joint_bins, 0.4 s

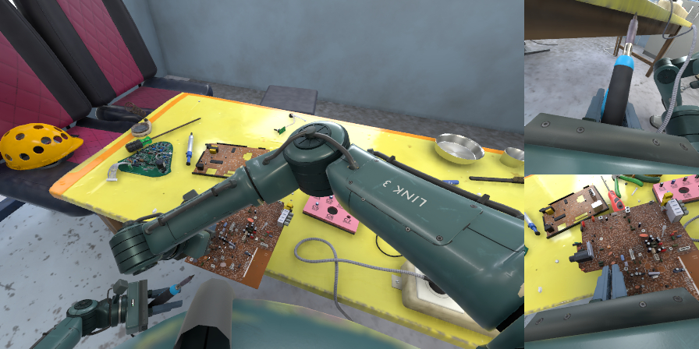R joints 79 -14 -113 82 52 -101 138, 432 56 686, 57 -41 -71, -58 -82 0, 5. L joints 10 29 -32 50 123 -68 -126, 367 179 467, 16 -93 -34, -98 -17 0, 27. Torso joints 235. Base. Head -10 45. Camera 110 -14 1166, 70 -12 -71, -17 -98 0

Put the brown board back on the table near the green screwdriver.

148 165 127 176 138 124 145 0 121 164 114 195 102 161 180 1 127 128 128 128 128 128
